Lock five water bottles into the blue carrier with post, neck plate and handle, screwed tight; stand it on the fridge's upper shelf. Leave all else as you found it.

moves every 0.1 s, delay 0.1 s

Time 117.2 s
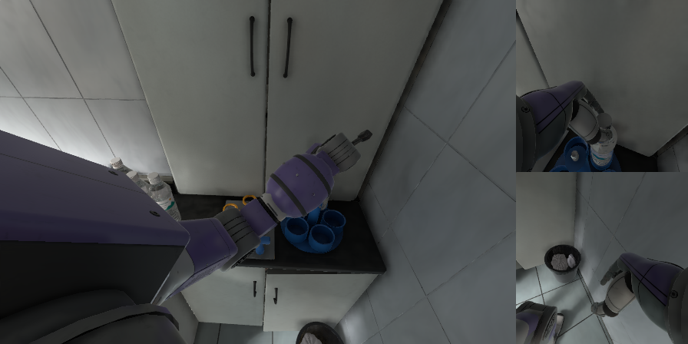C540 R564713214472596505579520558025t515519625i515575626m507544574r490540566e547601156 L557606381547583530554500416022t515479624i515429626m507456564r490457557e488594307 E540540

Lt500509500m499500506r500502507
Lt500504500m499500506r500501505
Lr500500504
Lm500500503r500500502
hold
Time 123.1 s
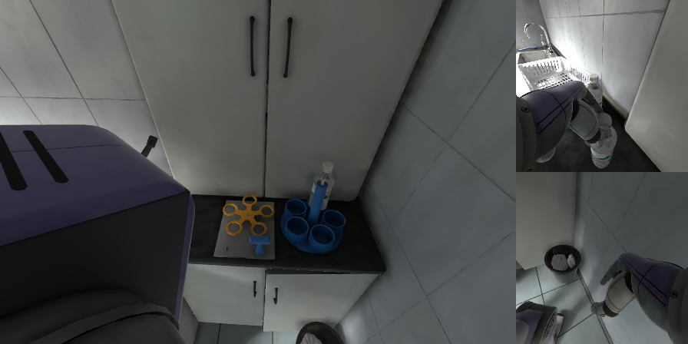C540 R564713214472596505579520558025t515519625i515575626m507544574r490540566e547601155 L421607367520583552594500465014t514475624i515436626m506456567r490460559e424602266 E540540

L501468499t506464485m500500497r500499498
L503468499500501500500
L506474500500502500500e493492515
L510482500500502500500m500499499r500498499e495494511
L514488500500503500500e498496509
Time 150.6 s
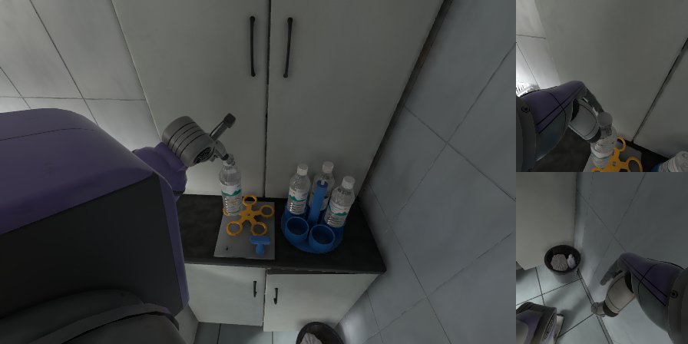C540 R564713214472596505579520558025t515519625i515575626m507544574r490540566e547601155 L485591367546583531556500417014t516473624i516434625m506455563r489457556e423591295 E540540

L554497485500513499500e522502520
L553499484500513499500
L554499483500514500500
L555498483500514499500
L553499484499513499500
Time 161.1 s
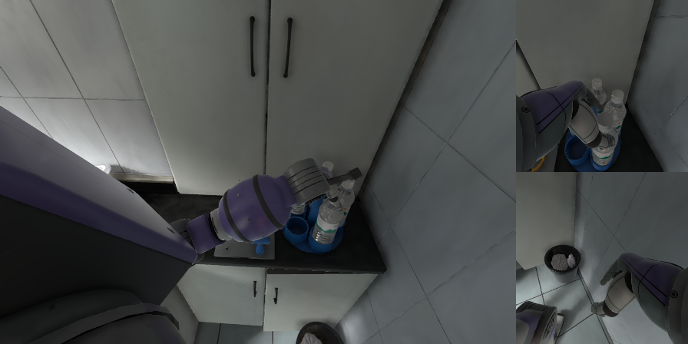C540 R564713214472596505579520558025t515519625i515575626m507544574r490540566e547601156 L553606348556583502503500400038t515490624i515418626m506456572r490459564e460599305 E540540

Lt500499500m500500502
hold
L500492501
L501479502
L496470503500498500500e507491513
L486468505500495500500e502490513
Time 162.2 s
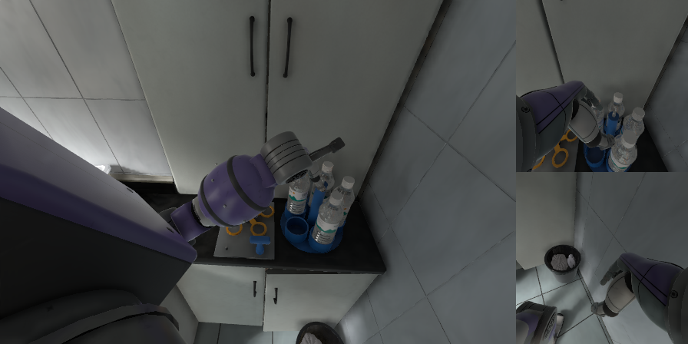C540 R565713214472596505579520558025t515519625i515575626m507544574r490540566e547601156 L536592352555582511520500402037t515489624i515418626m506457574r490460566e453596308 E540540

L445503517500486501500e461494490
L439501517500486500500
L435502516500487500500
L429502515500486501500
L424502515500486501500
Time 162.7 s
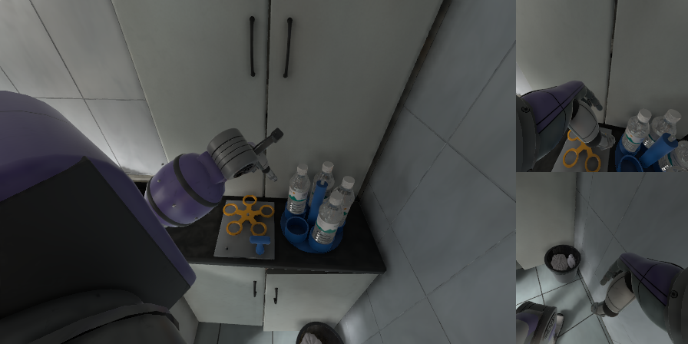C540 R564713214472596505579520558025t515519625i515575626m507544574r490540566e547601156 L504593361551582525544500410037t515489624i515418626m506457574r490460566e430592300 E540540

L417502511500487500500
L412502504500487500500
L408502495500486501500
L410502485500486501500
L412502476500486501500e488498438
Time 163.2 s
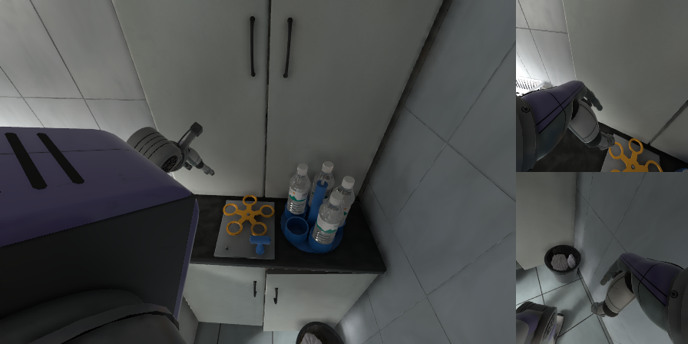C540 R565713214472596505579520558025t515519625i515575626m507544574r490540566e547601156 L453594364543583537566499425037t515489624i515418626m506457574r490460566e411591269 E540540

L419502470500486501500e494497441
L427502467500486501500e502497445
L433503465500485500500e506498451
L440503466500485500500e506495458
L445503469500486501500
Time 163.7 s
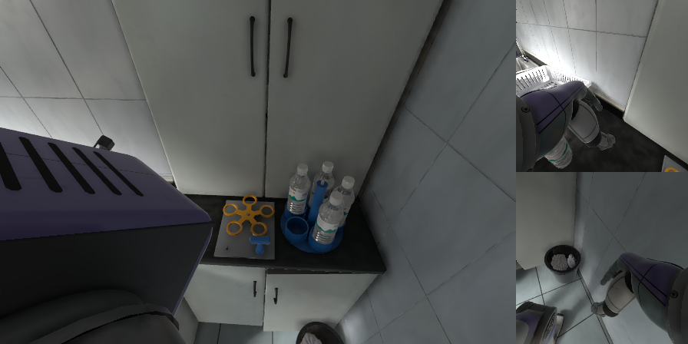C540 R564713214472596505579520558025t515519625i515575626m507544574r490540566e547601155 L412595347532582547583500445037t515489624i515418626m506457574r490460566e411588240 E540540

L455502469500487501500
L470502466500487500500
L484501469500489500500
L492501478500492500500
L495501487499495500500
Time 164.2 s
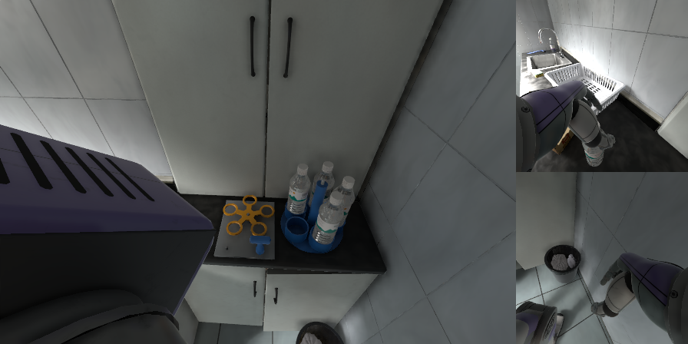C540 R564713214472596505579520558025t515519625i515575626m507544574r490540566e547601156 L394596330520582553593500464037t515489624i515418626m506457574r490460566e417588227 E540540

hold
hold
L500500500500500500500
L500500500
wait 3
L496506503t500495500i500505500
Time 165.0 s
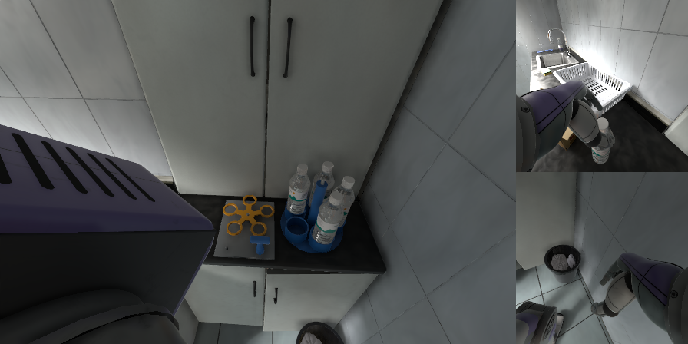C540 R564713214472596505579520558025t515519625i515575626m507544574r490540566e547601156 L393596328519583553595500467037t515489624i515418626m506457574r490460566e418588226 E540540

L491512505
L490518505i500505500
L492521504501500500500t500496500i500505500
L496521502i500505500
L499517501t500496500i500506500
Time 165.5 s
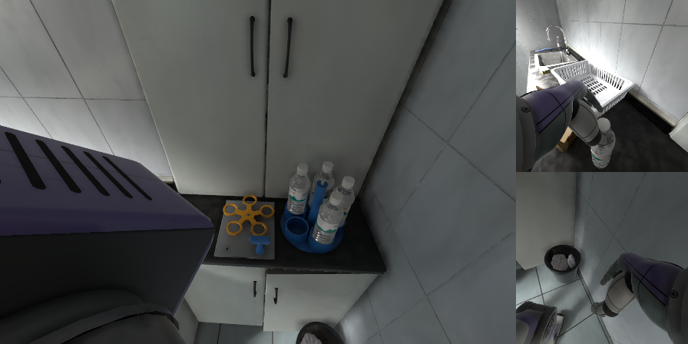C540 R564713214472596505579520558025t515519625i515575626m507544574r490540566e547601156 L389604330519582553594500467027t515483624i515425626m506457574r490460566e421591227 E540540

L500509500t500496500i500506500
L500503500t500496500i500506500
Lt500496500i500506500
Lt500496500i500506500
Lt500496500i500506500
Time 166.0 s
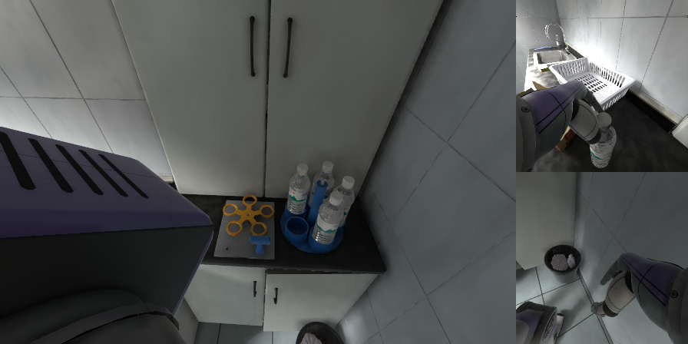C540 R564713214472596505579520558025t515519625i515575626m507544574r490540566e547601156 L389608330519582553594500467019t515478624i515432626m506457574r490460566e422592227 E540540

Lt499500500i500503499
Lt501487497i502515495m500500499r500500499
Lt502473491i504527489m500500497r500500497
Lt504463485i507534483
Li507534484m500500497r500500497
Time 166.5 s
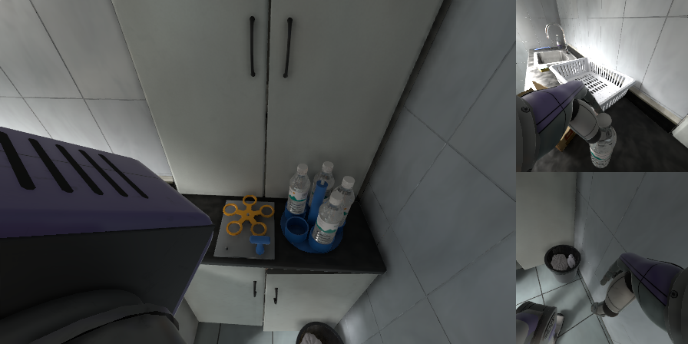C540 R564713214472596505579520558025t515519625i515575626m507544574r490540566e547601156 L389608330519582553594500467014t515475624i515436625m506456572r490460564e422592227 E540540

Lm500500497r500500497
Li507535483m500500497
L500498499m500500497r500500497
L499492499
L499485499m500500497r500499497
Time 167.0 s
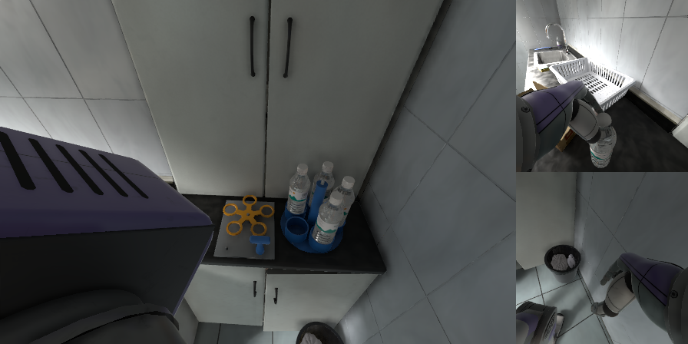C540 R564713214472596505579520558025t515519625i515575626m507544574r490540566e547601156 L389607330519583553594500467014t515474624i515436625m506456568r490460560e422592227 E540540

L500475500e486489501
L501468500m500500497r500499498
L502469501500501500500
L504475504m500499498r500499499
L507482507500502500500
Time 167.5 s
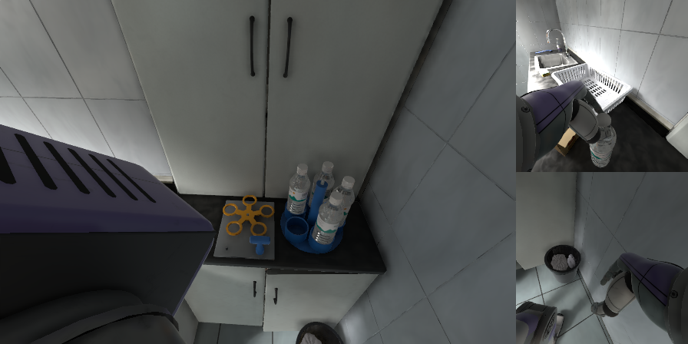C540 R564713214472596505579520558025t515519625i515575626m507544574r490540566e547601155 L390593331519582553594500466014t514474624i515436625m507456564r490458557e414586229 E540540

L510488510500503500500
L515493514500504501500
L521497519500506500500
L527499523500507500500
L532499526500508500500
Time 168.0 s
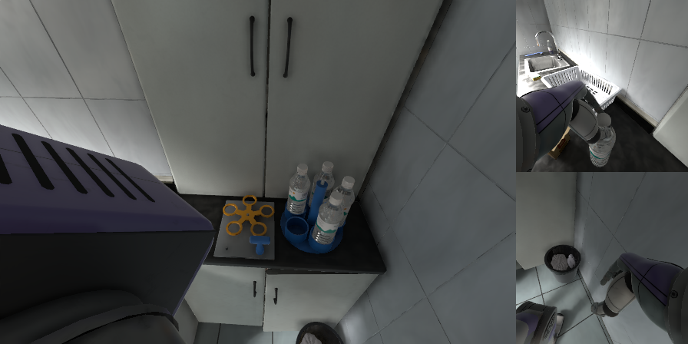C540 R564713214472596505579520558025t515519625i515575626m507544574r490540566e547601155 L398590338523583552591500459014t514474624i515436625m507455563r490458556e411586235 E540540

L538498527500509500500e491500528
L542498526500510500500
L546498526500511500500
L550499526500511500500t507465486r500499499
L552498522500511500500e498500536
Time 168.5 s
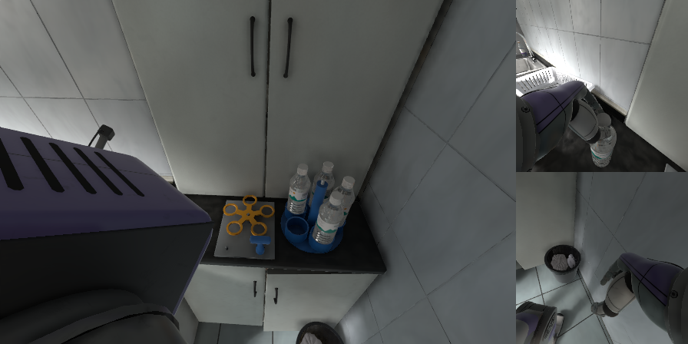C540 R565713214472596505579520558025t515519625i515575626m507544574r490540566e547601156 L424591355533583546581500442014t514474624i515436625m507455563r490457556e407588255 E540540

L553498518500511500500e498498534
L556498515500511499500e500498535
L555498512501511499500e502496534
L556499508500512500500
L557498505500512500500
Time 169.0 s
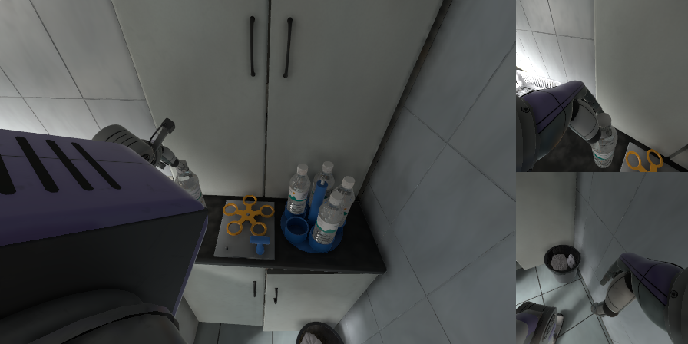C540 R565713214472596505579520558025t515519625i515575626m507544574r490540566e547601156 L454591363541583538567501426014t516474624i515436625m507455563r490457556e408586274 E540540

L558498502500512499500
L557498500500511499500
L557498498500511499500e512492538
L558498496500512499500
L559498494500512500500
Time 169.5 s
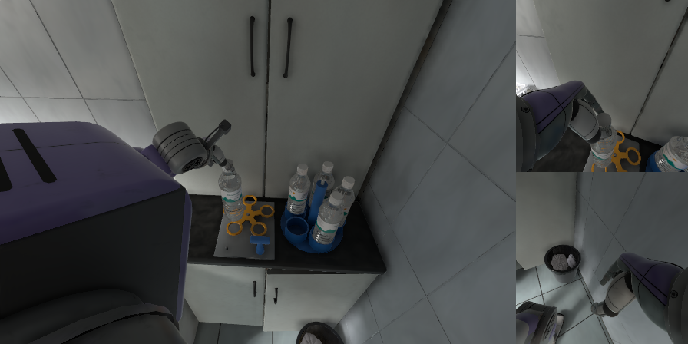C540 R564713214472596505579520558025t515519625i515575626m507544574r490540566e547601155 L486591362548583528550500413014t516475624i515436625m507455563r490457556e414583295 E540540

L558498493500512499500
L554498493500511499500
L552498492499511499500
L549498492499510499500
L544498493500509499500
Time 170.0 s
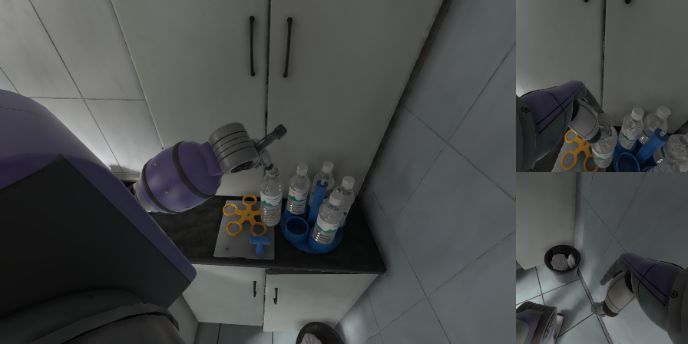C540 R564713214472596505579520558025t515519625i515575626m507544574r490540566e547601155 L516591358553583518532500405014t516475624i515436625m507455563r490457556e433586310 E540540

L537498494500508499500
L531498495500507499500
L523500496500505499500
L517502496500503499500
L511503497500503500500
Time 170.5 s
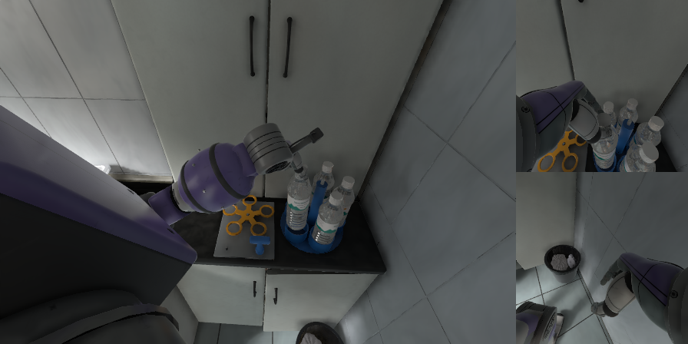C540 R564713214472596505579520558025t515519625i515575626m507544574r490540566e547601155 L531591356555583512522500402014t516475624i515436625m507455563r490457556e444589313 E540540

L507502498
L504505499
L501507500
L499508500e494500497
L499508499e494500497
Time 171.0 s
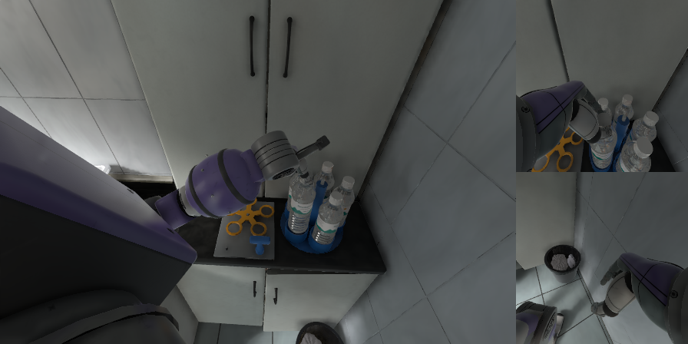C540 R564713214472596505579520558025t515519625i515575626m507544574r490540566e547601155 L534595356555583511520500402014t516475624i515436625m507455563r490457556e446590312 E540540

L499505499t504465486i507534484e497501498
Le499501499
hold
hold
L500505500
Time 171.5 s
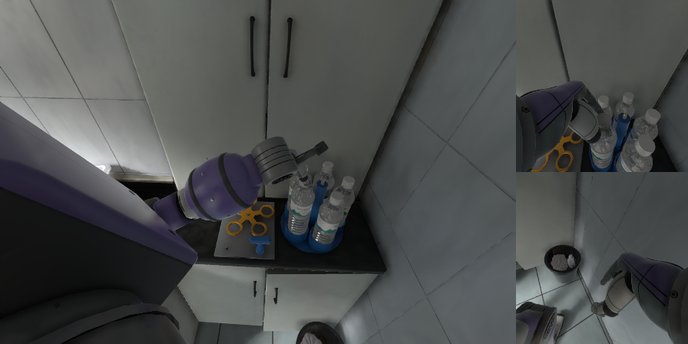C540 R565713214472596505579520558025t515519625i515575626m507544574r490540566e547601156 L534597356555583511520500402014t515474624i515436625m507455563r490457556e445591311 E540540

L501510501
L501513501
L501512501
L500511500
L500508500
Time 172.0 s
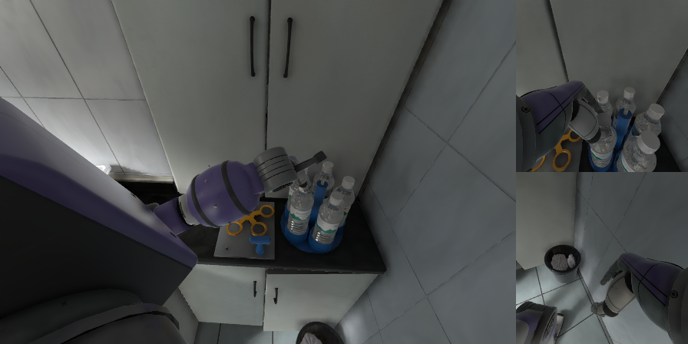C540 R565713214472596505579520558025t515519625i515575626m507544574r490540566e547601156 L534604356555583511520500402014t515474624i515436625m507455563r490457556e444593309 E540540

L500505500
L499502500
L499500499
hold
hold
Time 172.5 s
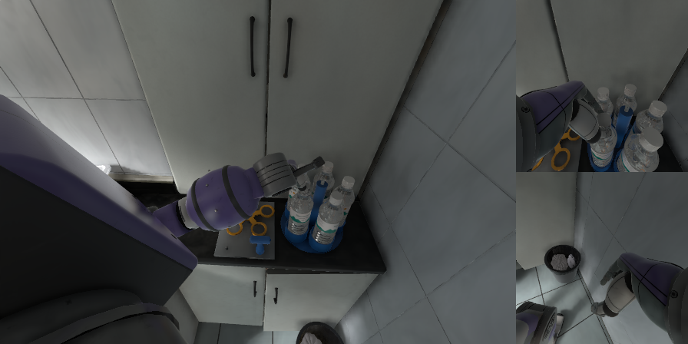C540 R565713214472596505579520558025t515519625i515575626m507544574r490540566e547601156 L534606356555583511520500402014t515474624i515436625m507455563r490457556e444593308 E540540

hold
L500501500t501481495i503519494
Lt499500500i500501500
L500500500t500501500i500499500
Lt500501500i500499500
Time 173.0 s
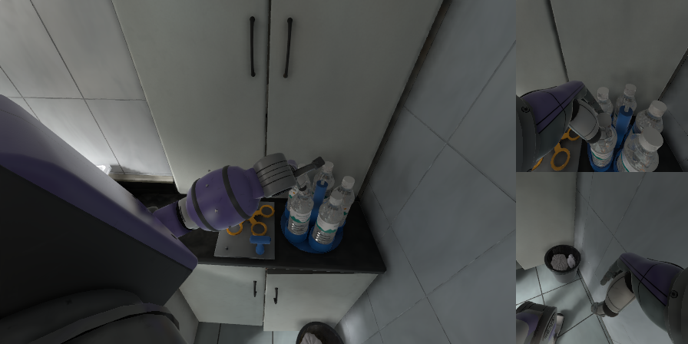C540 R565713214472596505579520558025t515519625i515575626m507544574r490540566e547601156 L534606357555583511520500402017t515477625i515434626m507455563r490457556e444593308 E540540

Lt500501500i500498500
Lt500502500i500498500
Lt500507499i500492499m500501504r500502504
Lt500511500i500487500m500501507r500503506
Lt500514500i500484500m500502507r500502507
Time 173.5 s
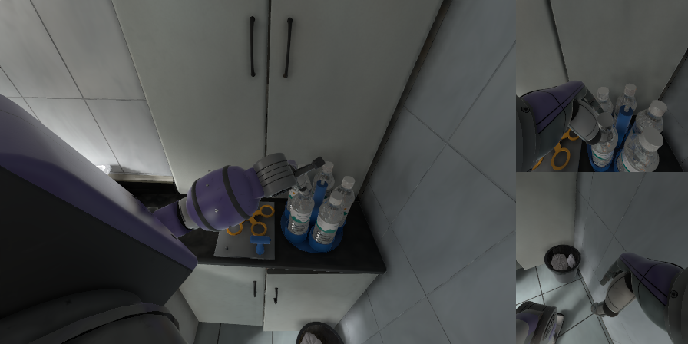C540 R565713214472596505579520558025t515519625i515575626m507544574r490540566e547601156 L534606356555583511520500402028t515483624i515426625m507456567r490459559e444593308 E540540

Li500488500m500500506r500501506
Lt500505500m500500504
Lr500500503
Lm500500502
Lr500500501
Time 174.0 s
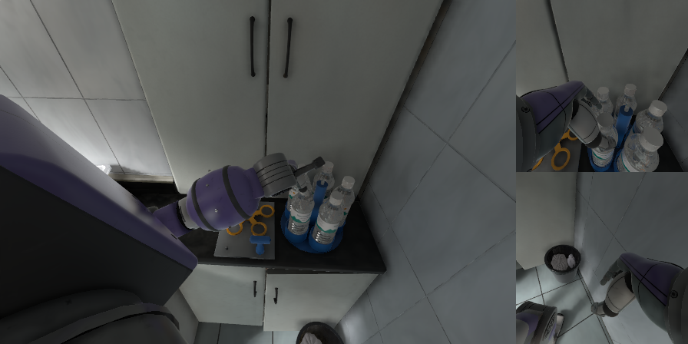C540 R565713214472596505579520558025t515519625i515575626m507544574r490540566e547601156 L534606356555583511520500402043t515493624i515414625m507457573r490460565e444593308 E540540

hold
hold
L500492500
L500478500e503493510
L492469503500500502500e500487515
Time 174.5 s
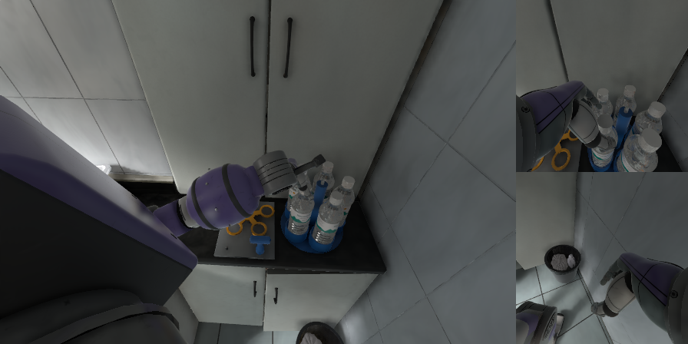C540 R565713214472596505579520558025t515519625i515575626m507544574r490540566e547601156 L534604356555583511520500402043t515493624i515414625m507457574r490460566e444593308 E540540

L478468507499499505500e492482516
L462476512498499508500
L450489517497498511500
L442496520497497513500
L442499520497498514500
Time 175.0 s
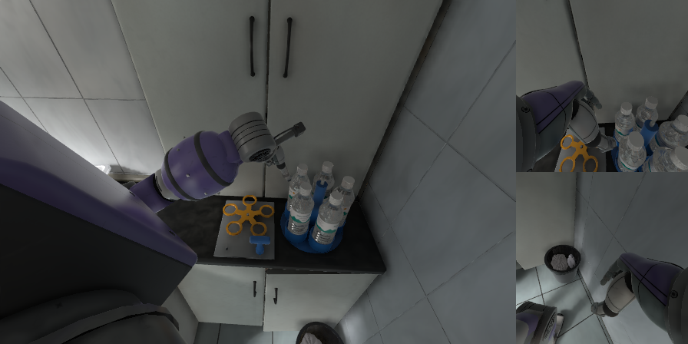C540 R564713214472596505579520558025t515519625i515575626m507544574r490540566e547601155 L512592363541591510523500403043t515493624i515414625m507457574r490460566e432580314 E540540

L446505518497498513500
L452514516497498511500e469477492
L465526512498498508500
L483537506499499504500
L495544502
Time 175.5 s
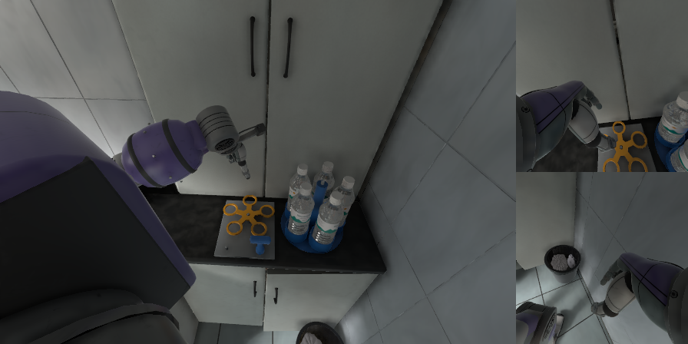C540 R565713214472596505579520558025t515519625i515575626m507544574r490540566e547601156 L490601370525597506526500403043t515493624i515414625m507457574r490460566e419571311 E540540

L499544500
L500546499
L501546499e504516489
L501545500
L500545500
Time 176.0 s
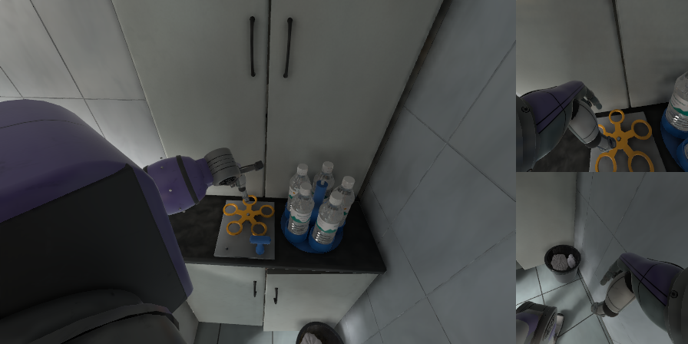C540 R565713214472596505579520558025t515519625i515575626m507544574r490540566e547601156 L490625371524597506526499403043t515493624i515414625m507457574r490460566e419580304 E540540

L500542499
L500532499
L500521500
L500509500
hold
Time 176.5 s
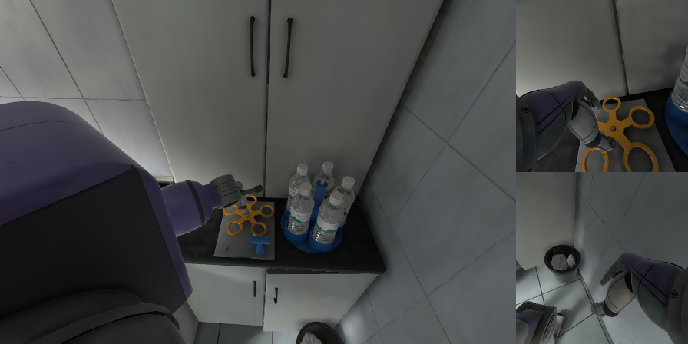C540 R565713214472596505579520558025t515519625i515575626m507544574r490540566e547601156 L490643370524597506526499403043t515493624i515414625m507457574r490460566e423588299 E540540

hold
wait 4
L500506500t499496500i500505500
L500513500501500501500
L500519500t500496500i500505500
L500522500500500500500t500496500i500505500e505506498
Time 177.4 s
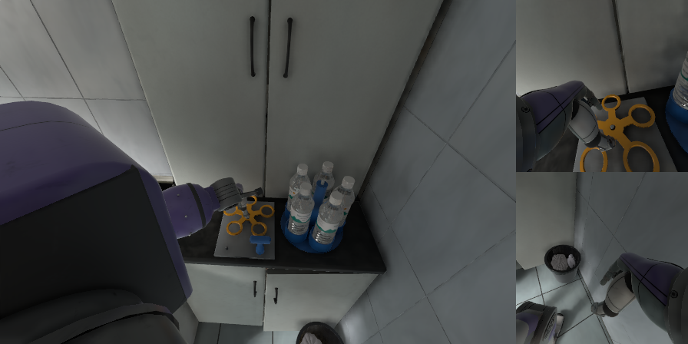C540 R565713214472596505579520558025t515519625i515575626m507544574r490540566e547601156 L490645371524597507526500403038t515490624i515417625m507457574r490460566e424589298 E540540

L500521500i500505500
L500515500t500497500i500505500
L500509500t500496500i500505500
L500504500t500496500i500505500
L500502500t500496500i500505500
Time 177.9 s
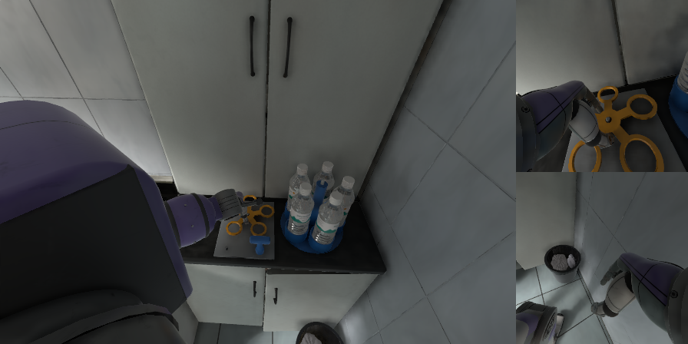C540 R564713214472596505579520558025t515519625i515575626m507544574r490540566e547601155 L489655370524597507526500403029t515485624i515425625m507457574r490460566e426592297 E540540

Lt500496500i500505500
Li501503500
Lt501490498i501509498m500500498r500500498
Lt502484497i502515496m500500497r500500497
L500500500t502483497i502516496m500500497
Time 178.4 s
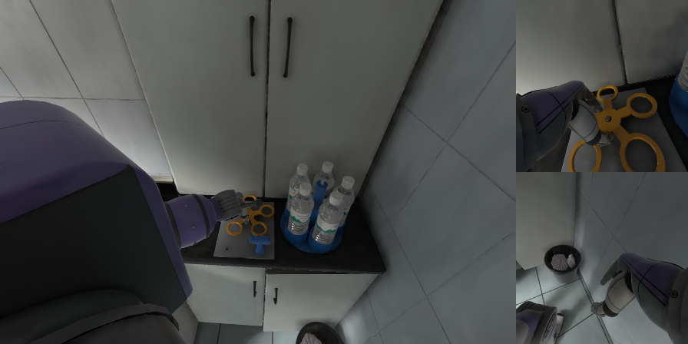C540 R564713214472596505579520558025t515519625i515575626m507544574r490540566e547601155 L489655370524597507526500403024t515482624i515429625m507457573r490460564e426592297 E540540

L500497500t501482497i502517496m500500497r500500497
L500494500m500500497r500500497
L500491500t501485497i502514497m500500497
L500489500t501491499i501509499m500500497r500500497
L500486500t501493499i501508499m500500497
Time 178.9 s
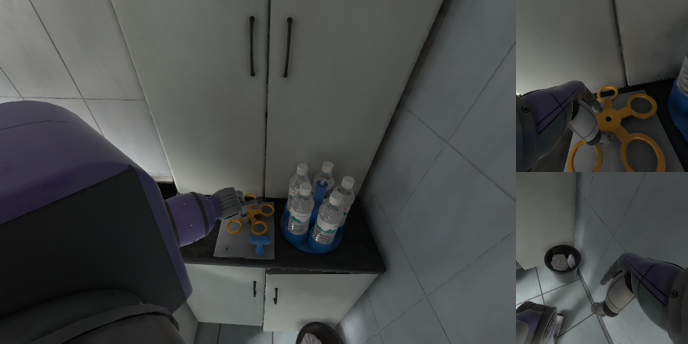C540 R564713214472596505579520558025t515519625i515575626m507544574r490540566e547601155 L489651370524597507526500403024t515481624i516428625m507457568r490460560e425591297 E540540

L500484500m500500497r500499497
L500486500m500500497
L500488500t500492499m500499498
L500493500r500499499
hold
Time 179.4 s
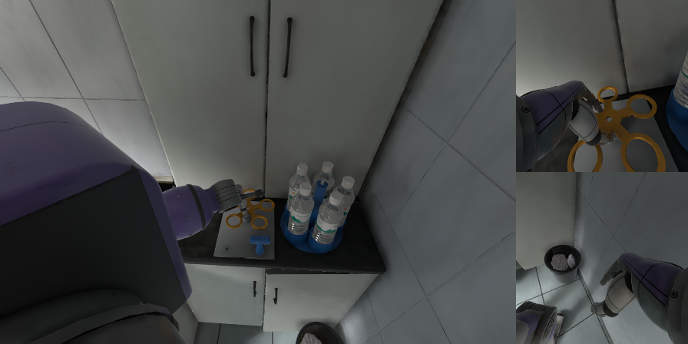C540 R564713214472596505579520558025t515519625i515575626m507544574r490540566e547601155 L489645370524597507526500403025t515482624i515428626m507456564r490458557e423589298 E540540

hold
L500487500
L500472500500501499500
L500459501e488480511
L500451500500502499500
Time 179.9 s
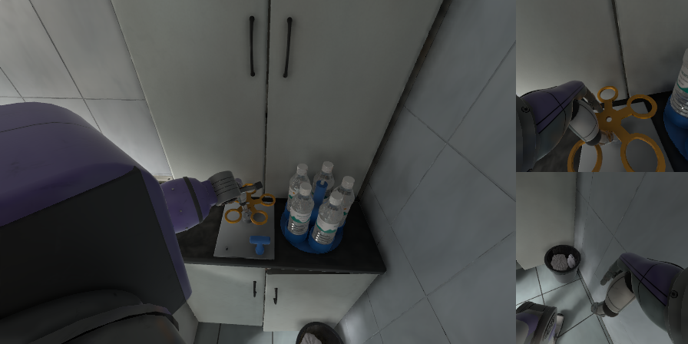C540 R564713214472596505579520558025t515519625i515575626m507544574r490540566e547601155 L489637370524597507525500403025t515482624i515428626m507456564r490458557e422587299 E540540

L502445500501502499500t501491499i501509498
L505444499500503499500t501489499i501511498m500499499r500499500
L514445499500504499500t501487498i501513497r500499499
L525449499500505499500t501485498i501514497
L537459498500507499500t501487498i502512498
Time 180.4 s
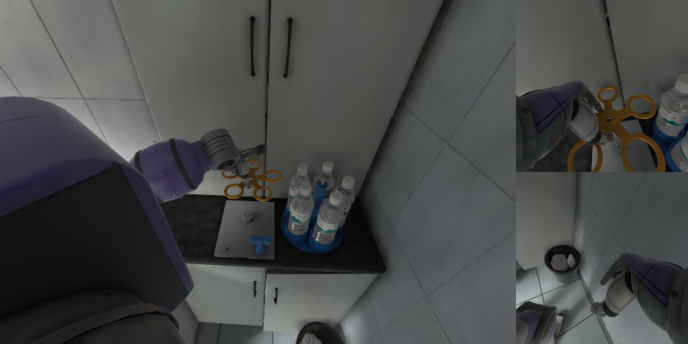C540 R565713214472596505579520558025t515519625i515575626m507544574r490540566e547601156 L494607370527596507520501402025t515482625i515429625m507455563r490457556e418576307 E540540

L547469497500509499500t501486497i502514497
L555480496500510500500t501484497i502516496
L559490496500510500500t501483496i502518495
L559496496500509499500
L559499495500509499500
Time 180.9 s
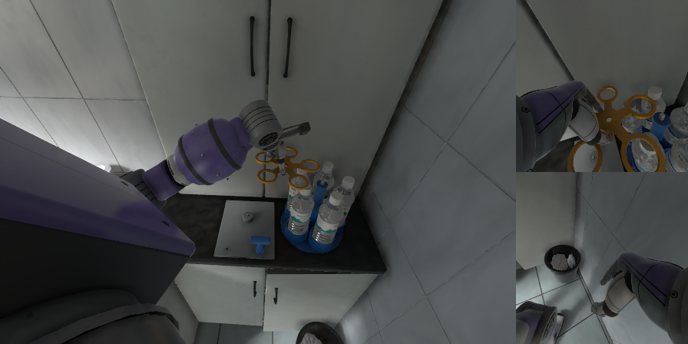C540 R564713214472596505579520558025t515519625i515575626m507544574r490540566e547601156 L522595368528596502503501400025t515482624i515429625m507455563r490457556e440579319 E540540

L556500495501509500500i502517496
L549501496501507500500e539500505
L534507497500505499500
L518512499500503499500
L506510500
